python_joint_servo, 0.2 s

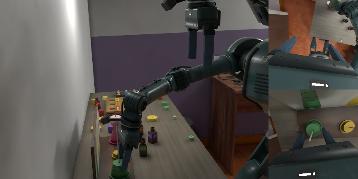R joints 77 -5 -81 49 64 -78 -136, 599 54 66, 25 5 -97, 17 -99 0, 59. L joints 144 42 -108 91 -50 109 -131, 395 223 434, 0 0 -100, 0 -100 0, 110. Torso joints 366. Base. Camera 612 898 554, -7 -96 -27, -100 9 -4
right.servo_j([1.350, -0.082, -1.416, 0.861, 1.113, -1.365, -2.367])
right.gripper.move(0.059)
left.servo_j([2.510, 0.735, -1.889, 1.581, -0.881, 1.899, -2.291])
left.gripper.move(0.110)
torso.move(0.366)
base.move(0.000, 0.000, 0.000)

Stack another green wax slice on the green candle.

right.servo_j([1.375, -0.001, -1.398, 1.035, 1.120, -1.441, -2.285])
left.servo_j([2.510, 0.734, -1.889, 1.581, -0.881, 1.899, -2.290])
